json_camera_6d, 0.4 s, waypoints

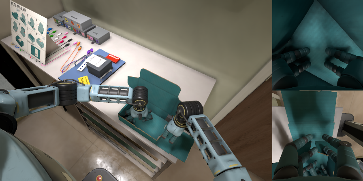R 155 206 686, -16 62 77, -56 59 -58, 23, tips 19 -20 131, 19 19 131, -19 23 131, -19 -7 126. L 11 157 793, -3 60 80, 100 -6 8, 31, tips 19 24 110, 19 -24 109, -19 -24 109, -19 24 109. Base. Camera 1591, 3 -61 -80
{"right": {"position": [0.155, 0.206, 0.686], "rotation": [0.814, 0.523, -0.255, -0.560, 0.588, -0.584], "gripper": 0.023, "thumb": [0.019, -0.020, 0.131], "index": [0.019, 0.019, 0.131], "middle": [-0.019, 0.023, 0.131], "ring": [-0.019, -0.007, 0.126]}, "left": {"position": [0.011, 0.157, 0.793], "rotation": [-0.094, -0.798, 0.595, 0.995, -0.057, 0.081], "gripper": 0.031, "thumb": [0.019, 0.024, 0.110], "index": [0.019, -0.024, 0.109], "middle": [-0.019, -0.024, 0.109], "ring": [-0.019, 0.024, 0.109]}, "base": [0.000, 0.000, 0.000]}

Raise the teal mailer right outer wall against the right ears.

{"right": {"position": [0.104, 0.195, 0.703], "rotation": [0.812, 0.523, -0.259, -0.556, 0.558, -0.616], "gripper": 0.023, "thumb": [0.019, -0.020, 0.131], "index": [0.019, 0.019, 0.131], "middle": [-0.019, 0.019, 0.131], "ring": [-0.019, -0.029, 0.133]}, "left": {"position": [0.010, 0.163, 0.802], "rotation": [-0.090, -0.796, 0.599, 0.995, -0.049, 0.084], "gripper": 0.035, "thumb": [0.019, 0.027, 0.111], "index": [0.019, -0.025, 0.111], "middle": [-0.019, -0.025, 0.111], "ring": [-0.019, 0.026, 0.111]}, "base": [0.000, 0.000, 0.001]}
